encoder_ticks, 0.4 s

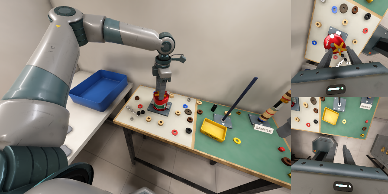R joints 120 52 -91 126 -61 98 71, 435 -246 1047, 0 0 -100, 8 -100 0, 29. L joints 114 35 -111 106 106 -78 11, 581 172 920, 0 0 -100, -82 -58 0, 59. Torso joints 587. Base. Camera 130 36 1318, 66 33 -68, 44 -90 0
3418,2645,1014,3480,1349,3159,2854,29,3341,2450,785,3258,3259,1156,2174,59,587,0,0,2048

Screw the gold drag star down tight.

3418,2645,1014,3479,1350,3159,2854,29,3299,2458,843,3244,3235,1114,1486,49,587,0,0,2048
